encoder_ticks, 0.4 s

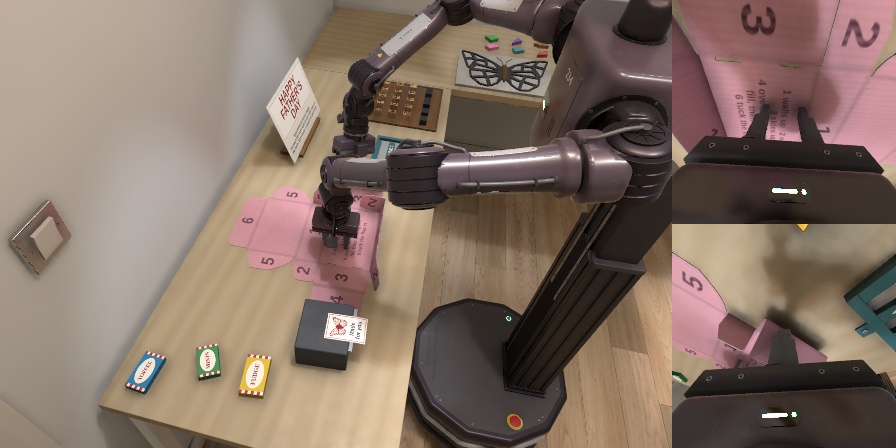R joints 84 36 -119 78 -45 15 5, 529 -172 58, 0 30 -95, -76 -62 -20, 0. L joints 82 10 -126 65 -44 11 62, 526 39 15, 0 -17 -99, 100 1 0, 40. Torso joints 797. Base. Camera 394 814 939, 12 -67 -74, -98 -20 2
3009,2461,693,2931,1537,2217,2100,0,2978,2156,619,2789,1546,2178,2758,40,797,0,0,2048

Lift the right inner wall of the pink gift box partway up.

3066,2400,694,2967,1449,2169,2180,0,2963,2151,615,2774,1558,2177,2752,40,796,0,0,2048
